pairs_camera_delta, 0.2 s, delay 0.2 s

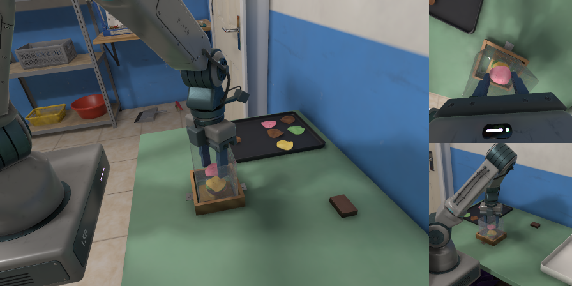R -1 53 612, 9 85 52, 64 36 -68, 48. Base. Camera 451, -9 -84 -53

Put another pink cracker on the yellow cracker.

position x=+2 y=+22 z=+14 rotation rx=+0.0 ry=+0.1 rz=-0.1 grip=-1 | base forward=+0 left=+0 turn_left=+0.0
